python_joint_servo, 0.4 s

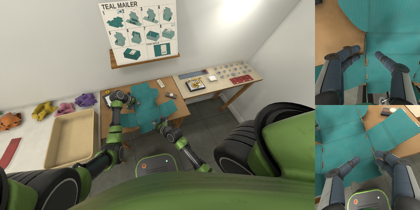R joints -25 -31 122 25 -34 89, 421 -92 82, 75 -9 -65, -11 -99 0, 34, tips 0 -26 145, 12 25 146, -12 25 147. L joints -6 14 89 39 -87 99, 585 100 66, 16 -1 -99, 4 -100 2, 34, tips 0 26 146, 12 -25 147, -12 -25 147. Torso joints 661. Base. Camera 99 -13 851, 51 -10 -86, -19 -98 0
right.servo_j([-0.442, -0.544, 2.125, 0.442, -0.600, 1.554])
right.gripper.move(0.034)
right.move_thumb(0.000, -0.026, 0.145)
right.move_index(0.012, 0.025, 0.146)
right.move_middle(-0.012, 0.025, 0.147)
left.servo_j([-0.103, 0.240, 1.552, 0.683, -1.526, 1.723])
left.gripper.move(0.034)
left.move_thumb(0.000, 0.026, 0.146)
left.move_index(0.012, -0.025, 0.147)
left.move_middle(-0.012, -0.025, 0.147)
torso.move(0.661)
base.move(0.000, 0.000, 0.000)

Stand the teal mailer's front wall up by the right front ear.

right.servo_j([-0.444, -0.545, 2.126, 0.441, -0.598, 1.555])
right.move_thumb(0.000, -0.026, 0.146)
right.move_index(0.012, 0.024, 0.146)
left.servo_j([-0.093, 0.361, 1.402, 0.695, -1.629, 1.851])
left.move_thumb(0.000, 0.027, 0.146)
